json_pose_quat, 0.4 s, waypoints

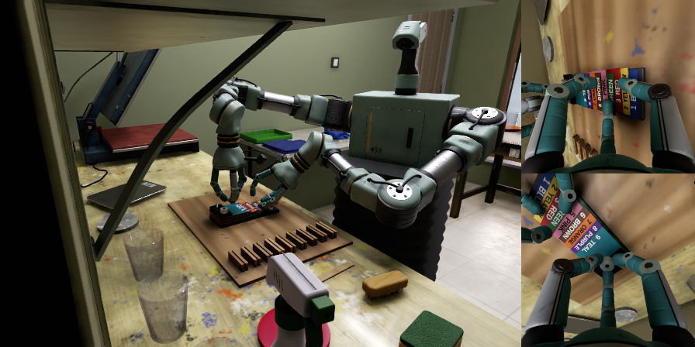R 495 -305 84, 0 0 -100, 100 -5 0, 16, tips 0 -17 146, 13 7 146, -14 8 146. L 385 -286 46, 42 -58 -70, -89 -11 -45, 36, tips 0 25 146, 23 -13 146, -23 -14 147. Base. Camera 1116 298 445, -74 -59 -32, -62 78 -1
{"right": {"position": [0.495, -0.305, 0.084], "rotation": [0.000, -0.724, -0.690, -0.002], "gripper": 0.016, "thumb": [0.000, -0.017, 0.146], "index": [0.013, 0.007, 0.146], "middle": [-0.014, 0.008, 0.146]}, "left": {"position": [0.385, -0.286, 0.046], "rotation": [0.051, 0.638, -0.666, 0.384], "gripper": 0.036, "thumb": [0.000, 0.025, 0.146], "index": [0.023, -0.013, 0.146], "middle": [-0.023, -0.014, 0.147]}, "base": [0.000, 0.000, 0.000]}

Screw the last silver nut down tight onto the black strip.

{"right": {"position": [0.513, -0.364, 0.089], "rotation": [0.000, -0.805, -0.594, 0.002], "gripper": 0.001, "thumb": [0.000, -0.009, 0.143], "index": [0.005, 0.003, 0.142], "middle": [-0.003, 0.001, 0.140]}, "left": {"position": [0.387, -0.286, 0.036], "rotation": [0.048, 0.640, -0.667, 0.379], "gripper": 0.050, "thumb": [0.000, 0.036, 0.149], "index": [0.023, -0.014, 0.146], "middle": [-0.034, -0.011, 0.149]}}
